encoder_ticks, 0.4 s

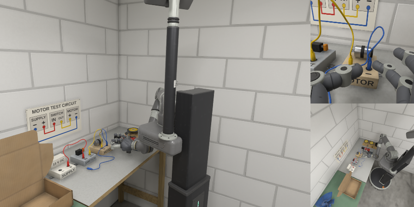R joints 42 87 20 128 -23 -104 81, 546 76 946, 91 40 -6, 41 -91 4, 19, tips 0 -11 157, 30 71 178, 0 31 177, -30 70 178. Torso joints 918. Base. Camera -651 848 1561, 69 -69 -22, -71 -71 3
2526,3033,2278,3504,1787,862,2972,19,0,-11,157,30,71,178,0,31,177,-30,70,178,918,0,0,2048

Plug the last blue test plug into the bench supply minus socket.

2532,3035,2270,3521,1782,845,2968,19,0,-11,156,30,71,178,0,31,178,-30,70,178,920,0,0,2048
